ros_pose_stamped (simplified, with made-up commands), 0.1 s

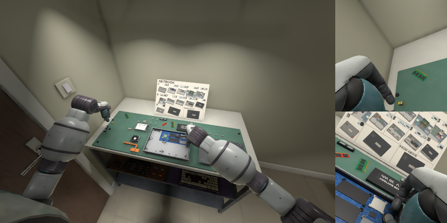R 660 -5 29, 9 6 -99, 100 1 9, 8, tips 25 38 134, 26 79 135, 8 54 92. L 624 549 149, 6 4 -100, -90 -42 -7, 5, tips 21 -40 153, 24 -77 155, 9 -54 93. Base. Head 13 41. Camera 130 18 722, 74 17 -65, 22 -98 0
right_pose: {position: {x: 0.6605, y: -0.0053, z: 0.0294}, orientation: {x: 0.700, y: 0.712, z: 0.055, w: 0.012}}
right_gripper: {position: 0.0085}
right_thumb: {thumb_x: 0.0246, thumb_y: 0.0378, thumb_z: 0.1336}
right_index: {index_x: 0.0262, index_y: 0.0790, index_z: 0.1352}
right_middle: {middle_x: 0.0085, middle_y: 0.0544, middle_z: 0.0923}
left_pose: {position: {x: 0.6239, y: 0.5495, z: 0.1488}, orientation: {x: -0.843, y: 0.536, z: -0.016, w: 0.031}}
left_gripper: {position: 0.0050}
left_thumb: {thumb_x: 0.0212, thumb_y: -0.0399, thumb_z: 0.1534}
left_index: {index_x: 0.0235, index_y: -0.0765, index_z: 0.1551}
left_middle: {middle_x: 0.0087, middle_y: -0.0542, middle_z: 0.0930}
base: {forward: 0.0000, left: 0.0000, turn_left: 0.000}
head: {pan: 0.224, tilt: 0.714}

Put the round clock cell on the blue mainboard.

right_pose: {position: {x: 0.6601, y: -0.0028, z: 0.0293}, orientation: {x: 0.701, y: 0.713, z: 0.030, w: 0.011}}
right_gripper: {position: 0.0043}
right_thumb: {thumb_x: 0.0246, thumb_y: 0.0398, thumb_z: 0.1336}
right_index: {index_x: 0.0271, index_y: 0.0740, index_z: 0.1352}
right_middle: {middle_x: 0.0085, middle_y: 0.0541, middle_z: 0.0930}
left_pose: {position: {x: 0.6238, y: 0.5497, z: 0.1486}, orientation: {x: -0.843, y: 0.536, z: -0.016, w: 0.031}}
left_gripper: {position: 0.0055}
left_thumb: {thumb_x: 0.0214, thumb_y: -0.0404, thumb_z: 0.1532}
left_index: {index_x: 0.0232, index_y: -0.0767, index_z: 0.1551}
left_middle: {middle_x: 0.0080, middle_y: -0.0542, middle_z: 0.0934}
base: {forward: 0.0000, left: -0.0001, turn_left: 0.000}
head: {pan: 0.223, tilt: 0.714}
